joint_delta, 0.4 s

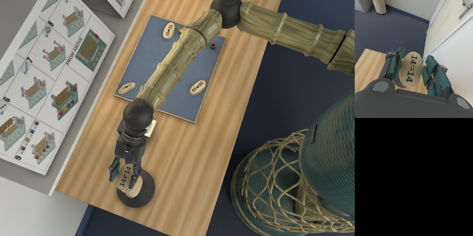R joints 84 14 97 91 94 51 -14, 738 304 331, 4 70 -71, 100 -4 1, 53. Torso joints 713. Base. Camera 527 401 1369, 10 -31 -95, -95 -30 0

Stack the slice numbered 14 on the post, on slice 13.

R495499496497497495497492 B500500500
